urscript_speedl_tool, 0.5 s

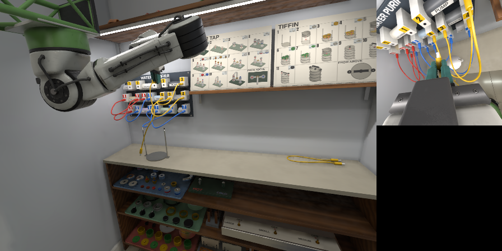R -175 -10 978, -7 75 66, 86 38 -35, 14. Base. Camera 476, -2 26 97, 100 7 0

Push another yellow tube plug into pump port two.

speedl(in_tool([0.086, -0.052, 0.128, 0.02, -0.01, -0.03]), a=5)
rq_move(255)
set_base([0.000, 0.000, 0.000])
